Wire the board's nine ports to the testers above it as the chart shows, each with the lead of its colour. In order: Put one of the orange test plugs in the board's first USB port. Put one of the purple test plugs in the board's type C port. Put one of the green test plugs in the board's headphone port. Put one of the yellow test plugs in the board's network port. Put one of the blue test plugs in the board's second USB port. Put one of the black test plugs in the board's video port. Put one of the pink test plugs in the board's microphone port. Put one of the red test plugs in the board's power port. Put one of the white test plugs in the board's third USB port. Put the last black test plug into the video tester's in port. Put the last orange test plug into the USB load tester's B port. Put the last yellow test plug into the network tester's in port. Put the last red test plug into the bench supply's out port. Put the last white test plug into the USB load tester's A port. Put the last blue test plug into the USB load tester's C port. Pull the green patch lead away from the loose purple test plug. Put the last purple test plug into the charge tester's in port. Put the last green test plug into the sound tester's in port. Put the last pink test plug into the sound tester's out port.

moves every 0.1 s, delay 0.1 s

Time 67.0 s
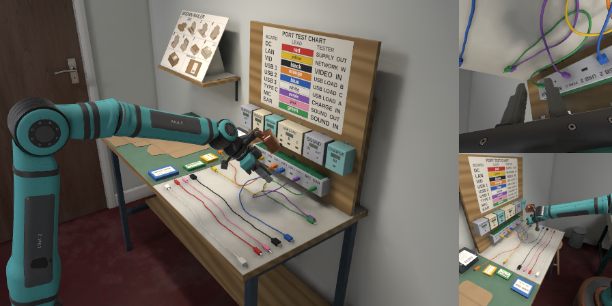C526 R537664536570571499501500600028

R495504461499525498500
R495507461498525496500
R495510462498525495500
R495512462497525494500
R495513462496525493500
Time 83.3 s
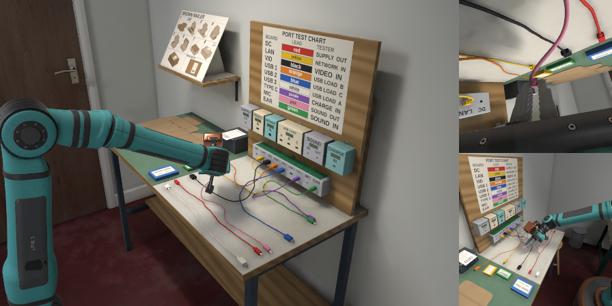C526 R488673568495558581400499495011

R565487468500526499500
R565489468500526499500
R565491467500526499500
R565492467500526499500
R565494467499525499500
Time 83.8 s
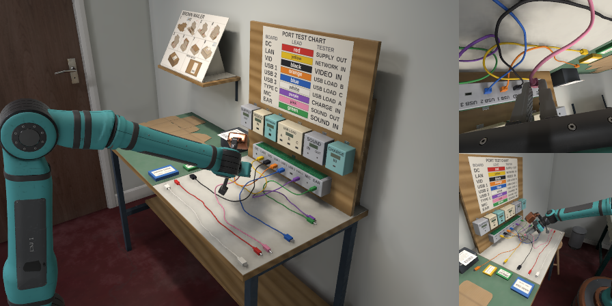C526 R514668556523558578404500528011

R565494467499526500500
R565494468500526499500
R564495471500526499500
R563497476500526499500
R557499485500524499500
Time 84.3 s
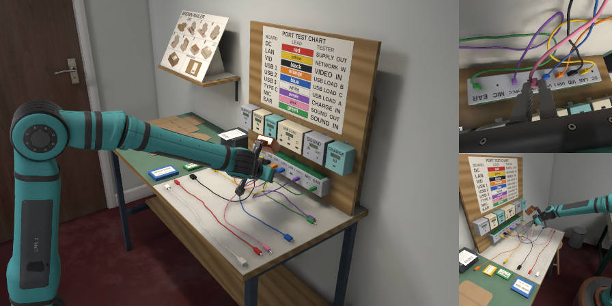C526 R540666544548558566419499559011

R549501494500522499500
R539502502500518499500
R529502505500514499500
R518501505
hold
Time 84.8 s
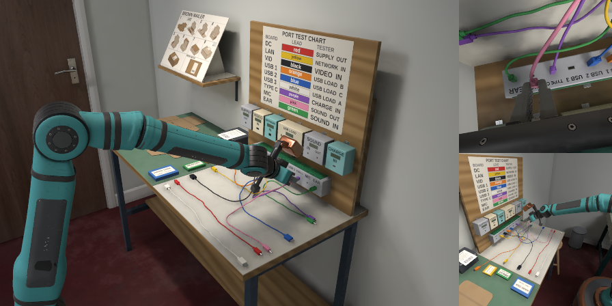C526 R560667541565558549440499580011

hold
R500499501
hold
hold
hold
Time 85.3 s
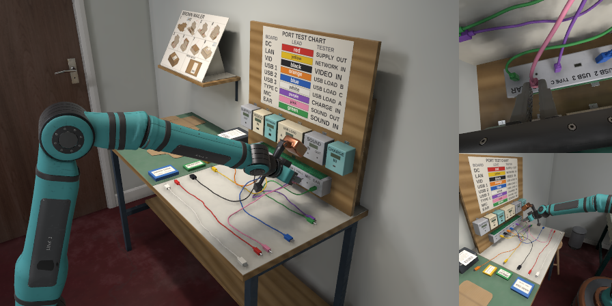C526 R561667542566558548442500581011

hold
R498498500
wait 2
R501505502499501500500
R504511504
R506517506
R508517507
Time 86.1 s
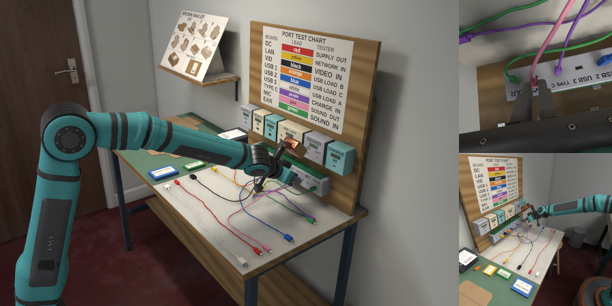C526 R562670542566558547442500582011

R507512506
R507507505
R506501504
R505499504
R506498505
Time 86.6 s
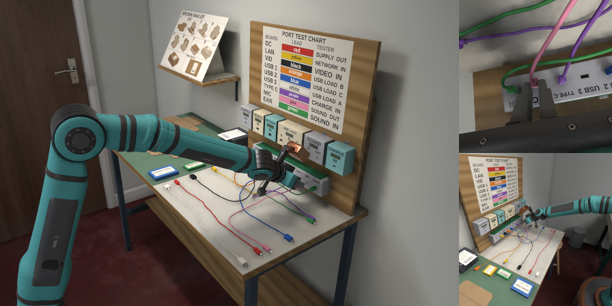C526 R565674545566558547442500582011

R506499505
R507499506
R507499506
R508499507
R508499506
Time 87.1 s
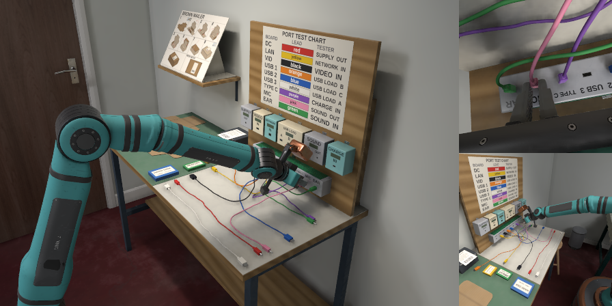C526 R567674547566559547442500582011

R507499506
hold
hold
R503499503
hold
hold
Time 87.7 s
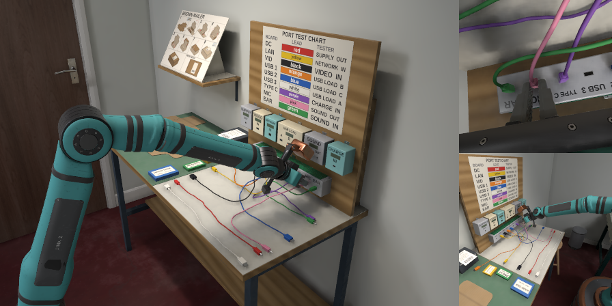C526 R569674547566559546442500582011

R501499501
R499499500
R497499499
R496499498
hold
hold
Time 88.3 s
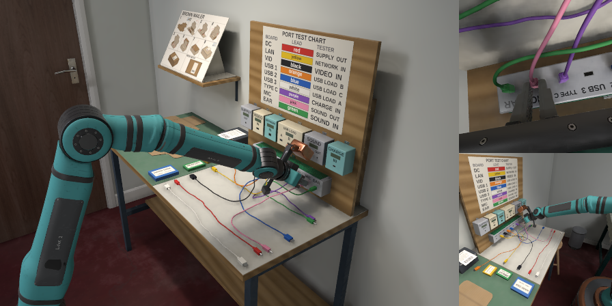C526 R569674547567558547442500582011

hold
R497499499500500501512
hold
R497498499
hold
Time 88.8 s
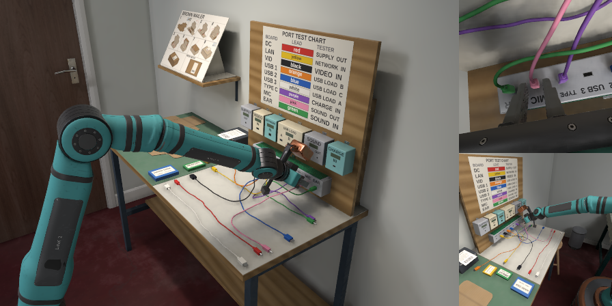C526 R568674547566558547442500582023

R498498499
R491493494
R482487487500501500500
R471481478499504500500
R464478472499507500500
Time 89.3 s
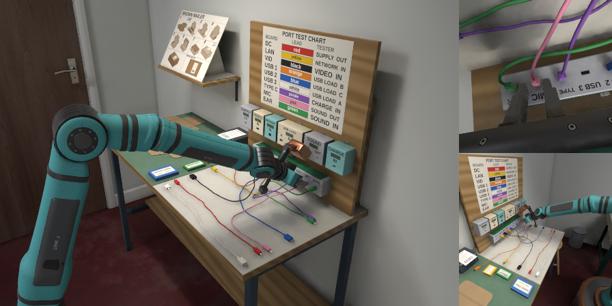C526 R565672545567558546443500582023

R466482472499510501500
R472487475499512502500
R478492479499513503500
R481494479498515504500
R481494477498517505500
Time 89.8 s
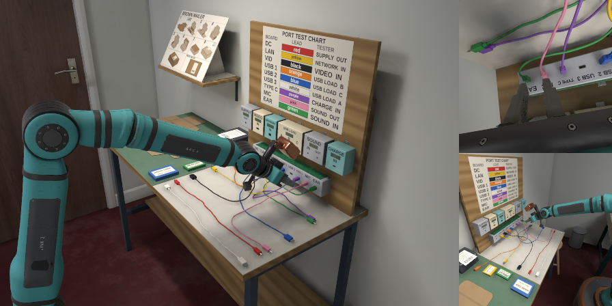C526 R554667535571561536455500589023

R480494474497520505500
R479494472497523506500
R478493471498524507500
R478493470498525507500
R477494470499525506500
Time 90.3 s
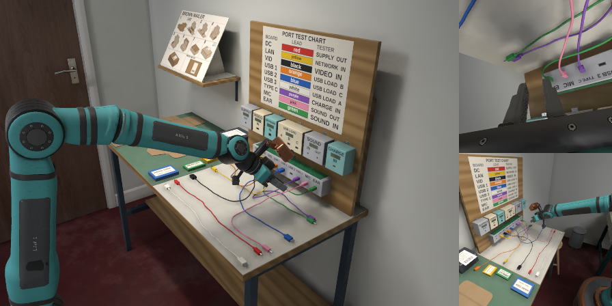C526 R546665524573567514481500598023

R477495470499526505500
R476496469500526503500
R476500469499526501500
R476503469499525499500
R476507470499525497500
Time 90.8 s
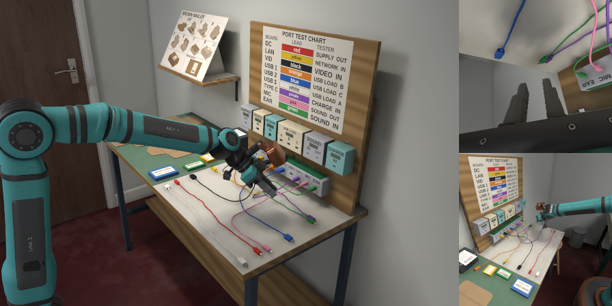C526 R538664512570571489515500599023

R476509470498525495500
R477511470497525494500
R476513470496525493500
R477513471496525493500
R476513471495525494500
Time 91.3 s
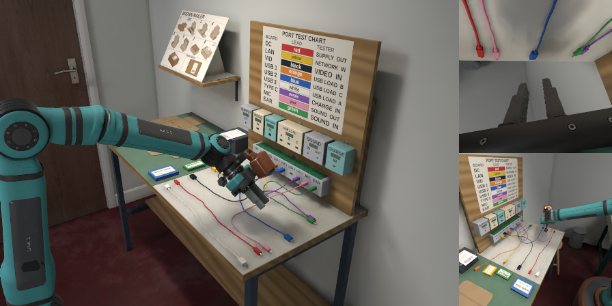C526 R529668500567565464547500588023

R477513471495525495500
R477513471496524496500
R478513472497523497500
R480511475498521499500
R483509479498517500500
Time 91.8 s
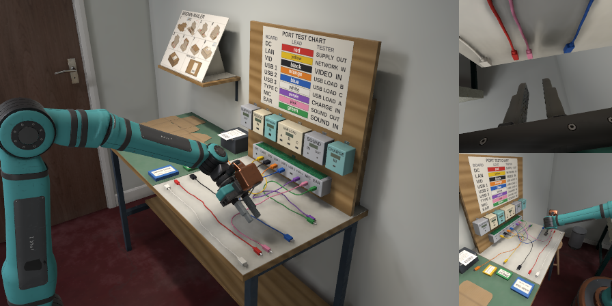C526 R521673489556558441572499569023

R487507485499513501500
R491505491
hold
R497500498500502500500
hold
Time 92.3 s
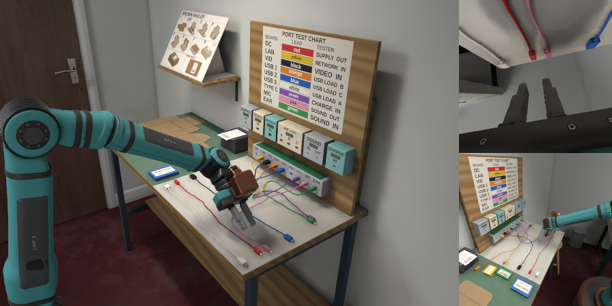C526 R517676484547558434581500558023

hold
R504508494500500500503
R509518487
R513528482501499500497
R513532480
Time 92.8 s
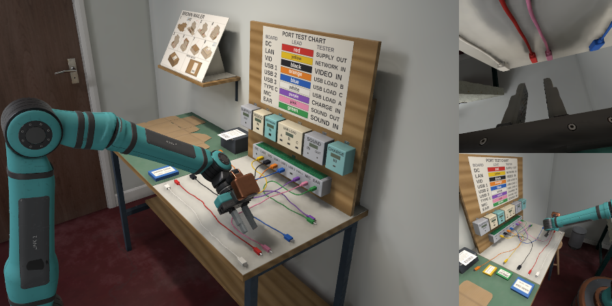C526 R518679482547558433582500558026

R511530483
R507526487
R504520493
R501512497
R500506499500500500500
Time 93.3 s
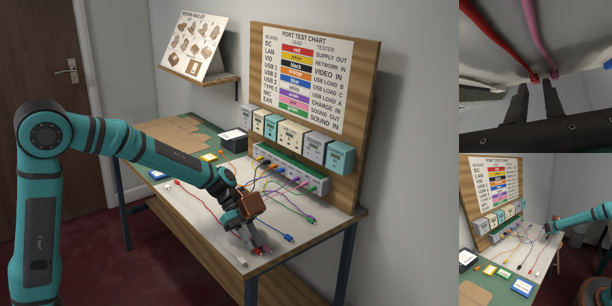C526 R522690477548558434581500558022

hold
hold
R499500500500500500478
hold
hold
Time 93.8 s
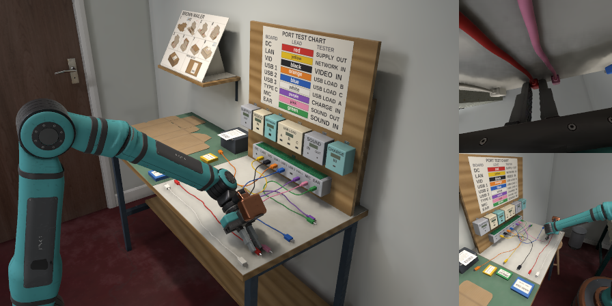C526 R522691477547558434581500558011

R499499500
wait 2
R499491501500496500500
R499482504500491500500
R498471511500486500500
R497465520500482500500
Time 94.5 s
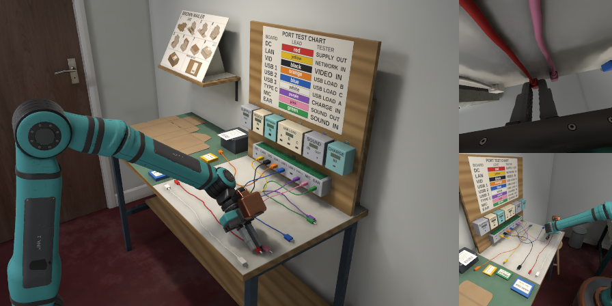C526 R523689477550558436578500562011

R497466535500479500500
R496470549500477500500
R495477560500477499500
R494481567501477499500
R494484570501478500500
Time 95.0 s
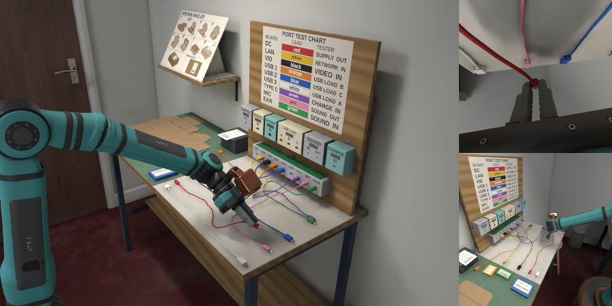C526 R521677493566558453558501582011

R494485571501478500500
R494485571501478500500
R494485571501478500500
R494486571501478500500
R495487571501478500500
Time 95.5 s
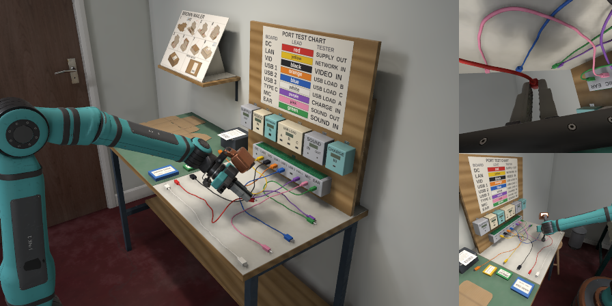C526 R519672521577558474531501595011

R495489571501478500500
R495491571500477500500
R495492571501477500500
R494493572501477500500
R494493571501478500500
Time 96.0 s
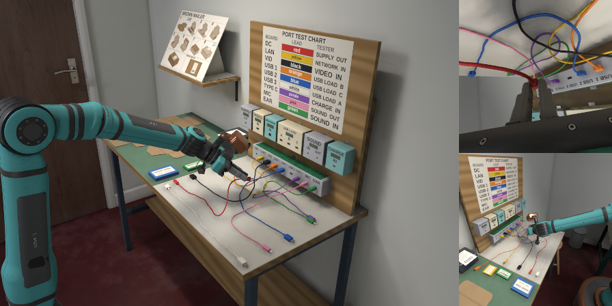C526 R516668549581559498502501600011

R494494572501478500500
R495495572501478500500
R495495572501477500500
R498496571501476500500
R501497569501476500500
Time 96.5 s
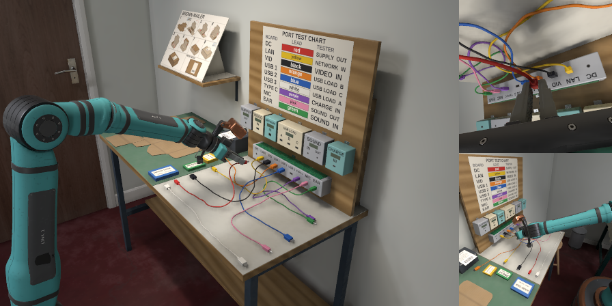C526 R514666577578559522472501596011

R507498562501477499500
R513501552501479499500
R516503538501483500500
R516503527501487500500
R511502515501491500500
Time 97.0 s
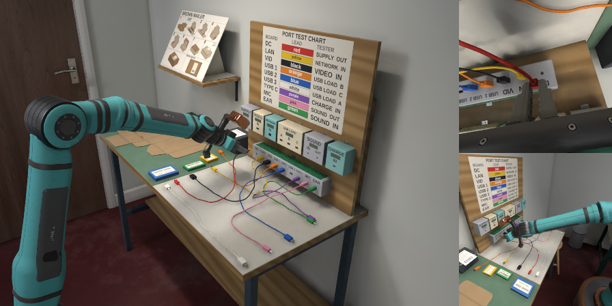C526 R517667599569559543447501585011

R506500507
hold
hold
hold
hold
hold
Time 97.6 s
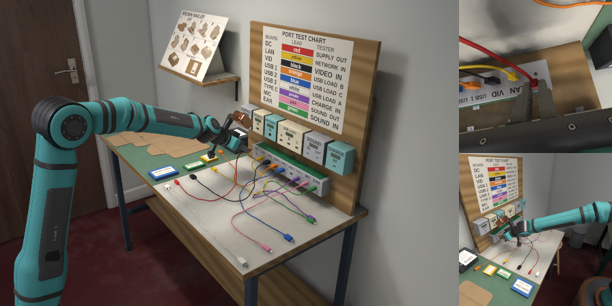C526 R519667602566558547442500581011

hold
R500499499
R500499498
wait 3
R503505502
R506511504
R508517506
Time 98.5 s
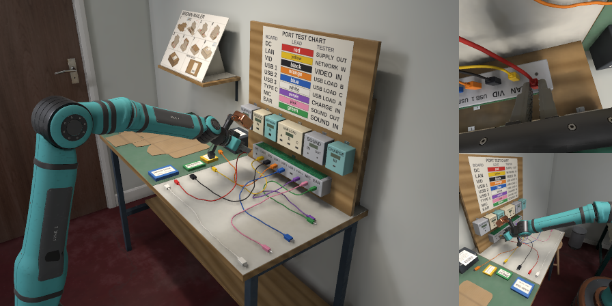C526 R519668602566558547442500581011

R509519507
R508513506
R507507505
R506502504
R506499503
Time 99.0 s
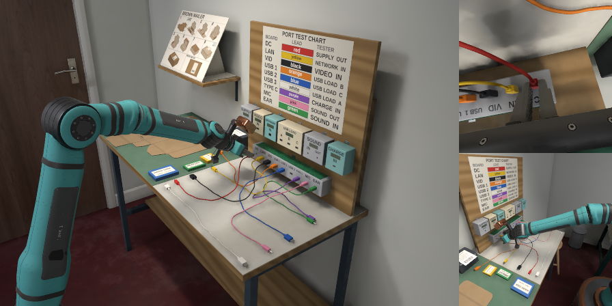C526 R523674605566558547442500581011

R507498504
R508498505
R509499506
R509499506
R508499505
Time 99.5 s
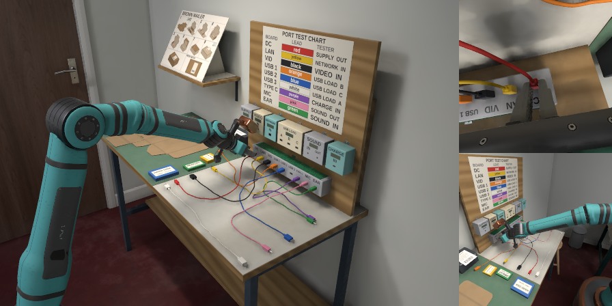C526 R525674606566559547442500581011

R507499504
hold
R505499503501500499500
hold
hold
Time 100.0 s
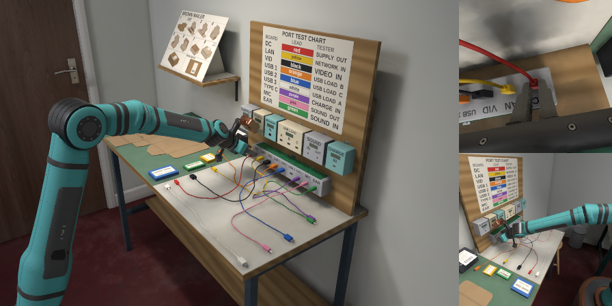C526 R526674607566559547442500581011

R502499501
R500499499
R499499498
R498499498
hold
hold
